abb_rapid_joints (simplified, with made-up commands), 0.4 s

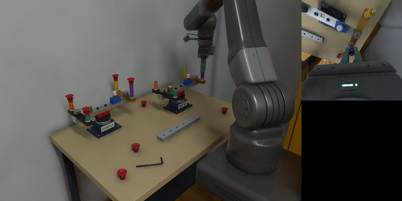R joints 33 44 74 0 62 118, 494 -357 973, 0 0 -100, 49 -87 0, 14. Torso joints 487. Base. Camera -165 622 1380, 65 -62 -44, -70 -72 -2
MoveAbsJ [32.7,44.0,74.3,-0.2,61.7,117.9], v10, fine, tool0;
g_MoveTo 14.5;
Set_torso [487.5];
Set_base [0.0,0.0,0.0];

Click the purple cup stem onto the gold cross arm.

MoveAbsJ [32.7,44.8,74.8,-0.2,60.4,118.0], v30, fine, tool0;
g_MoveTo 0.3;
Set_base [-0.2,0.0,0.0];
